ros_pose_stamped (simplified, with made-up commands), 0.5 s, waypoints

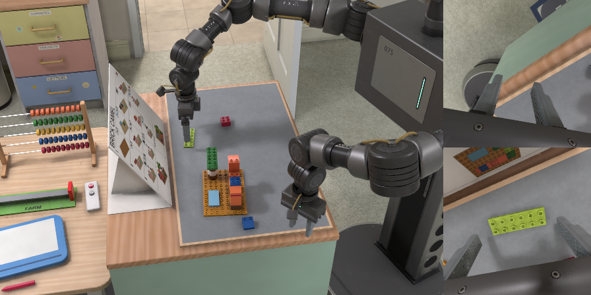R 575 -457 862, 0 0 -100, -48 -88 0, 110. L 499 99 872, 0 0 -100, 37 -93 0, 42. Base. Camera 1137 901 2035, -34 -68 -65, -88 47 -2
right_pose: {position: {x: 0.5751, y: -0.4571, z: 0.8624}, orientation: {x: -0.968, y: 0.249, z: 0.002, w: 0.001}}
right_gripper: {position: 0.1096}
left_pose: {position: {x: 0.4987, y: 0.0994, z: 0.8723}, orientation: {x: 0.982, y: 0.190, z: -0.001, w: 0.001}}
left_gripper: {position: 0.0424}
base: {forward: 0.0000, left: 0.0000, turn_left: 0.000}

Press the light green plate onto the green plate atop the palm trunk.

right_pose: {position: {x: 0.5749, y: -0.4574, z: 0.8247}, orientation: {x: -0.968, y: 0.249, z: 0.001, w: 0.000}}
left_pose: {position: {x: 0.4988, y: 0.0993, z: 0.8721}, orientation: {x: 0.982, y: 0.190, z: -0.002, w: 0.001}}
